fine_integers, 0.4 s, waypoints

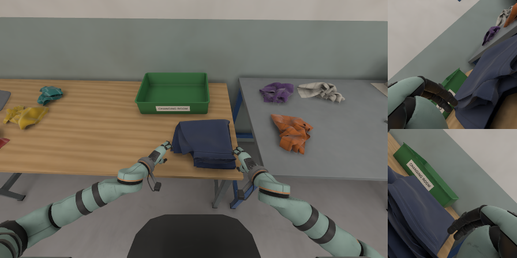R 371 -174 103, 42 9 -90, 88 19 43, 48, tips 13 9 104, 18 70 105, 3 70 105. L 414 113 85, 46 -23 -85, -77 38 -52, 44, tips 13 -11 104, 18 -67 105, 3 -68 106. Base. Head 0 48. Camera 95 0 649, 63 0 -78, 0 -100 0
37096,-17448,10308,17687,21993,5001,4835,1270,896,10443,1782,6967,10544,333,7015,10526,41427,11335,8469,-14637,23628,-6621,4402,1304,-1100,10447,1780,-6741,10546,342,-6783,10553,0,0,0,-7,8390

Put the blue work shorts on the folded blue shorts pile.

40687,-16673,10698,18164,22620,3886,4967,1282,817,10440,1778,7005,10542,339,7042,10523,43548,12630,8567,-11593,25539,-7642,4424,1314,-1070,10446,1777,-6684,10549,347,-6707,10549,-7,-48,-1,-19,8389
